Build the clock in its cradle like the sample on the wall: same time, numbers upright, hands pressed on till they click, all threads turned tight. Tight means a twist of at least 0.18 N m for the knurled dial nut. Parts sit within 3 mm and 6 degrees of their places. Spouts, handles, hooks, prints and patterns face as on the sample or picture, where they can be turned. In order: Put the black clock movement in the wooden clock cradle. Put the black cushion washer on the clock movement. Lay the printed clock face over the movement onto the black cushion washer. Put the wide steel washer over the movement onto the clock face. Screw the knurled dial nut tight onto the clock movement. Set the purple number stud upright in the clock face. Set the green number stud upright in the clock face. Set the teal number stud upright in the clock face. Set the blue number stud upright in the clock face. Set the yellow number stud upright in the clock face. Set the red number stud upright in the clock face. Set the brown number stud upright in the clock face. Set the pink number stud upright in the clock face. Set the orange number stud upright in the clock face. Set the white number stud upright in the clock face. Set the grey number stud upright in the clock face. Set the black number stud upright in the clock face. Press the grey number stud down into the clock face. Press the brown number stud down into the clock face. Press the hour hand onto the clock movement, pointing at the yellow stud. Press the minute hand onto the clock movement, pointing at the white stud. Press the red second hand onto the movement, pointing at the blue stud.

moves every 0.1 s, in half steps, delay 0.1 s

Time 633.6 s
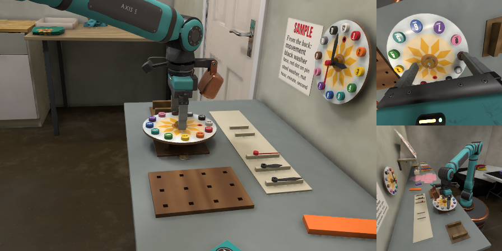C524 R497590461499600504481496598110

R498532498
R498534498498500500500
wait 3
R498526498
R498514498
R498502498
R498492498
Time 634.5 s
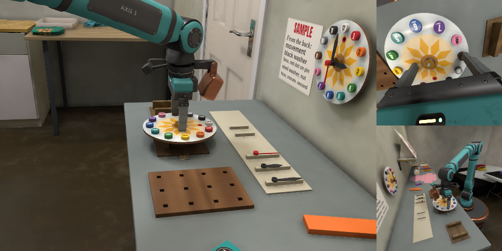C524 R497590461499600505480495598110

R498486498
hold
hold
R498492498
hold
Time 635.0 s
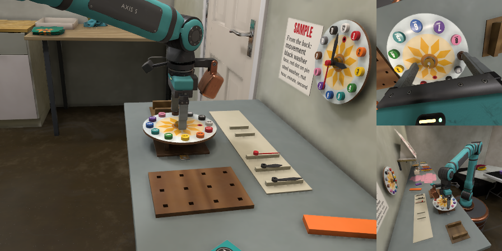C524 R497589461499600504480496598110

hold
hold
R498486498
R498470498
R498440498
R503418495
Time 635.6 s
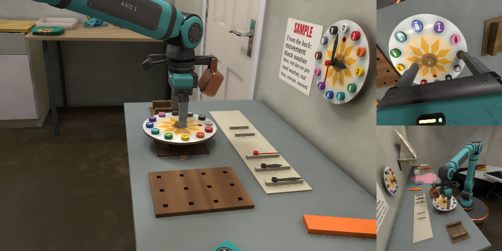C524 R497585461499600504481496598110

R529422475
R560442453498500500500
R589480432
R606508419498500500484
R611530414498500500500
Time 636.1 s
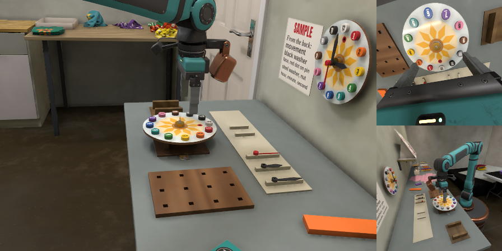C524 R508576453499600503480497598099

R614538411498500500478
R614544410
R614546410496500499473
R614548410
R613548412496498497469
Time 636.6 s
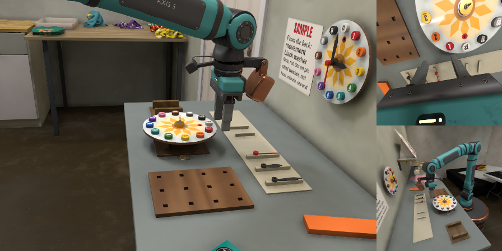C524 R529584437499600502481498598050

R608550418
R599548424
R581546435496500497500
R563540450
R542530466
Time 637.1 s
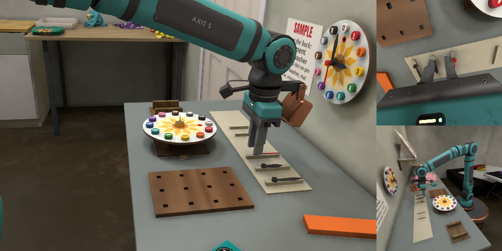C524 R547593424500600501480499598025

R524520480
R512512490
hold
R500500498500500500500
hold
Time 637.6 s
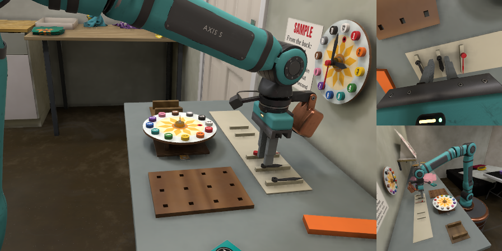C524 R550596421500600500480500598025

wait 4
R498498502
hold
hold
R496506499
R496516499
R496522499
